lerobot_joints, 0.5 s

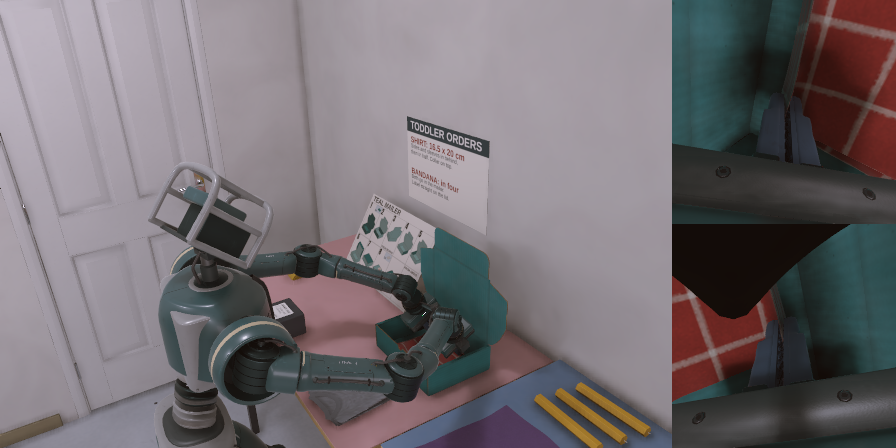R joints 73 21 -82 60 -106 51 -57, 670 -86 37, 44 32 -84, 88 2 47, 3. L joints 80 5 -96 52 63 -61 -32, 664 31 33, 47 -1 -88, -88 -3 -47, 2. Torso joints 361. Base. Camera -164 -1162 1055, 37 83 -41, 90 -44 -8
{"right_j1.pos": 72.7, "right_j2.pos": 21.2, "right_j3.pos": -81.8, "right_j4.pos": 60.0, "right_j5.pos": -106.5, "right_j6.pos": 50.6, "right_j7.pos": -56.8, "right_grip.pos": 2, "left_j1.pos": 80.0, "left_j2.pos": 5.1, "left_j3.pos": -96.2, "left_j4.pos": 51.9, "left_j5.pos": 63.4, "left_j6.pos": -60.7, "left_j7.pos": -32.3, "left_grip.pos": 2, "t1.pos": 360.5, "forward.pos": 0.0, "left.pos": 0.0, "turn_left.pos": 0.0}

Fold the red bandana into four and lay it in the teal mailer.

{"right_j1.pos": 72.8, "right_j2.pos": 21.8, "right_j3.pos": -81.7, "right_j4.pos": 60.9, "right_j5.pos": -106.9, "right_j6.pos": 50.3, "right_j7.pos": -55.8, "right_grip.pos": 12, "left_j1.pos": 80.1, "left_j2.pos": 5.4, "left_j3.pos": -96.1, "left_j4.pos": 52.3, "left_j5.pos": 63.4, "left_j6.pos": -60.7, "left_j7.pos": -32.4, "left_grip.pos": 12, "t1.pos": 360.6, "forward.pos": 0.0, "left.pos": 0.2, "turn_left.pos": 0.0}
